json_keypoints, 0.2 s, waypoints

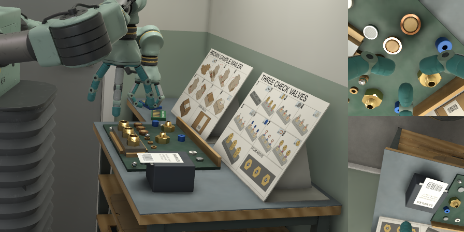R 403 -135 256, 0 0 -100, 0 100 0, 142, tips 0 -82 147, 71 41 147, -71 41 147. L 448 512 90, 0 0 -100, 8 100 0, 30, tips 0 25 132, 19 -11 132, -19 -11 133. Base. Camera 502 -1451 572, 2 97 -25, 100 0 7
{"right": {"points": [403.7, -134.5, 376.3, 403.0, -215.6, 256.4, 403.5, -53.5, 256.3], "thumb": [0.0, -81.8, 146.7], "index": [70.7, 40.8, 146.7], "middle": [-70.7, 40.8, 146.7]}, "left": {"points": [447.9, 512.3, 210.4, 450.3, 537.4, 90.4, 446.2, 487.3, 90.4], "thumb": [0.0, 25.3, 132.4], "index": [19.2, -10.9, 132.5], "middle": [-19.0, -11.2, 132.6]}, "base": [0.0, 0.0, 0.000]}

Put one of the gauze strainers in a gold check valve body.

{"right": {"points": [403.4, -134.5, 376.4, 402.9, -215.6, 256.4, 403.4, -53.5, 256.4]}, "left": {"points": [432.1, 501.7, 209.7, 436.2, 525.3, 89.7, 428.5, 478.0, 89.7], "thumb": [0.0, 21.8, 132.6], "index": [19.4, -10.6, 132.1], "middle": [-18.7, -11.1, 132.7]}, "base": [-0.2, -0.1, 0.000]}
